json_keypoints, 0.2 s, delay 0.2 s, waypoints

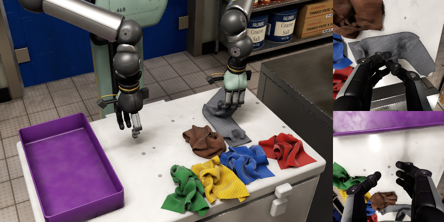R 588 -201 972, -1 0 -100, -100 1 1, 34, tips 0 -26 145, 23 25 147, 0 25 147, -23 25 147. L 576 162 945, -12 1 -99, -96 26 12, 0, tips 0 4 144, 23 -3 145, 0 -13 148, -23 -2 145. Base. Camera 1524 -527 1780, -72 34 -60, 43 90 0
{"right": {"points": [589.0, -201.3, 1091.6, 614.8, -201.4, 971.4, 561.1, -201.1, 971.9], "thumb": [0.0, -26.4, 145.0], "index": [23.0, 25.2, 146.9], "middle": [0.0, 25.1, 146.6], "ring": [-23.0, 24.8, 146.7]}, "left": {"points": [590.0, 160.0, 1063.8, 566.3, 164.2, 945.8, 585.5, 158.9, 943.5], "thumb": [0.0, 4.4, 143.8], "index": [23.0, -2.9, 144.8], "middle": [0.0, -12.9, 148.2], "ring": [-23.0, -2.2, 144.7]}, "base": [0.0, 0.0, 0.000]}

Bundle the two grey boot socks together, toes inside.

{"right": {"points": [588.1, -200.2, 1091.5, 614.7, -201.1, 971.4, 560.7, -200.6, 971.6], "thumb": [0.0, -25.7, 145.0], "index": [23.0, 25.3, 146.9], "middle": [0.0, 25.2, 146.5], "ring": [-23.0, 23.3, 146.5]}, "left": {"points": [635.9, 145.4, 1028.2, 599.6, 149.1, 913.4, 618.9, 146.3, 909.0], "thumb": [0.0, -2.5, 140.3], "index": [23.0, -1.9, 144.8], "middle": [0.0, -1.4, 144.1], "ring": [-23.0, -2.8, 144.7]}, "base": [-0.5, 0.1, 0.000]}
